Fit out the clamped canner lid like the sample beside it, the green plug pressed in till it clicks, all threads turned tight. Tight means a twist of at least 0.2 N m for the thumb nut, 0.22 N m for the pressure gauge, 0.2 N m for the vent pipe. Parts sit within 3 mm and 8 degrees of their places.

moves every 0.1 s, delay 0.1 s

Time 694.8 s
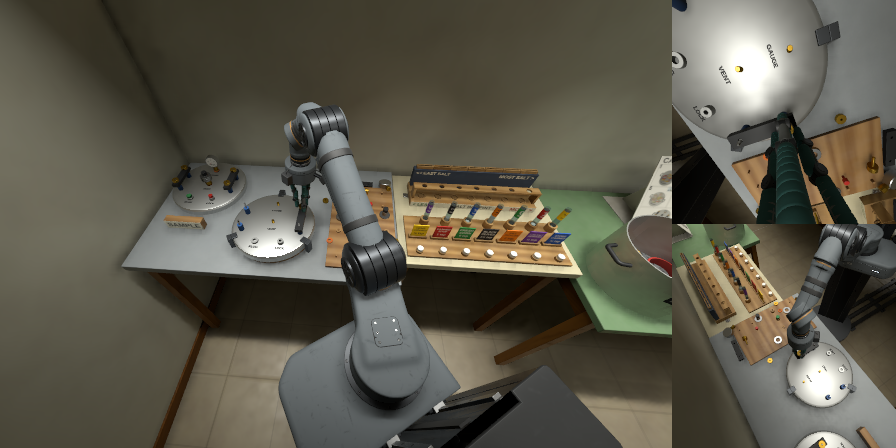C552 R468686416493600498490502599025e493582372 E472551

R500501500495558498500
R501501500495559499500
R501501500495559499500
R501500500495559499500
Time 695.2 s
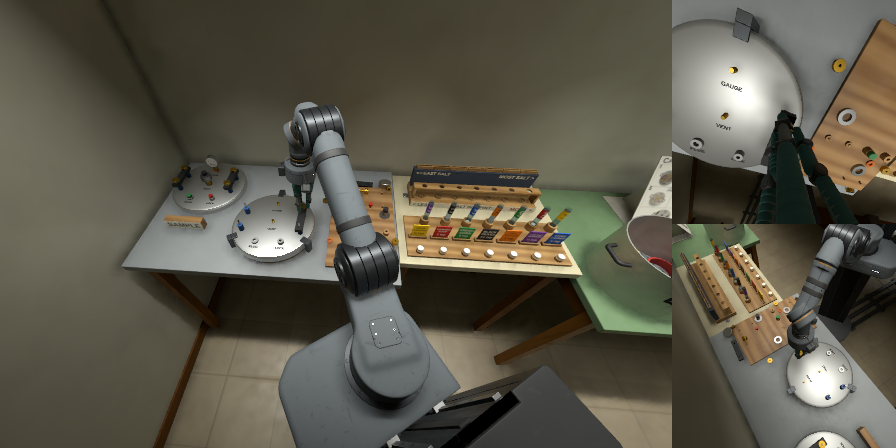C552 R468687416493600497569507572025e491582371 E472551

R501500500495558499500
R501500500495558499500
R501500499495558498500
R501500499495559498500
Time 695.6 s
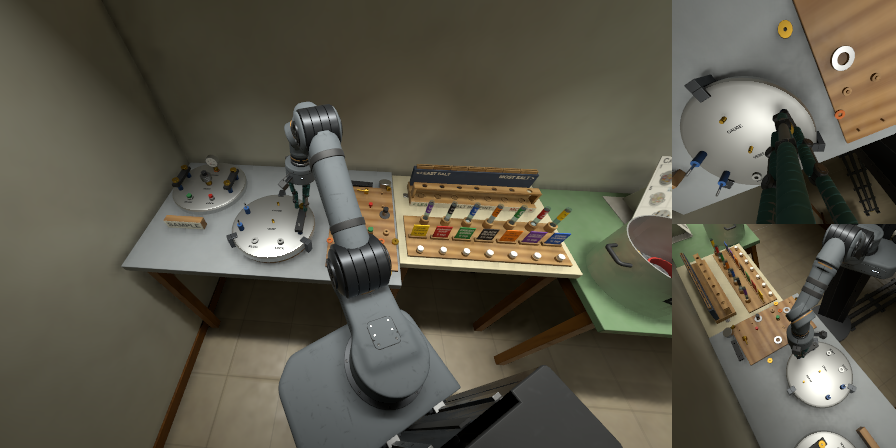C552 R468687416493600497600508505024e490582371 E472551

R501500499495559498500
R501500499495558498500
R501500499495558498500
R501500499495559498500
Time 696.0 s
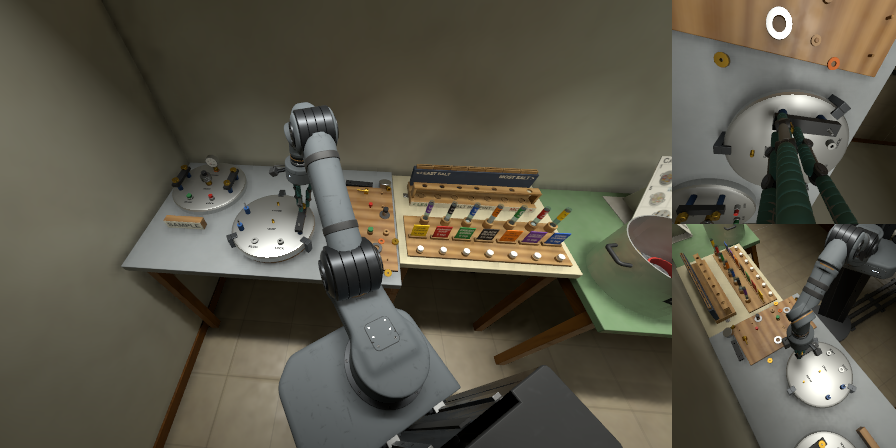C552 R468687416493600497560502420024e488582370 E472551

R501500499495559499500
R500500499495559499500
R500500499495558498500
R500500499495558498500
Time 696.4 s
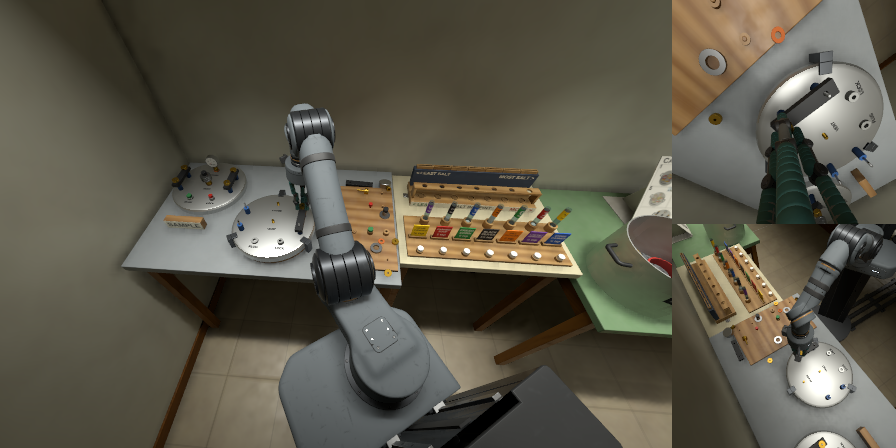C552 R468687416493600498478496403025e486583369 E472551

R500500499495558499500
R500500499495558499500
R500500499495555499500
R500500499496535499500
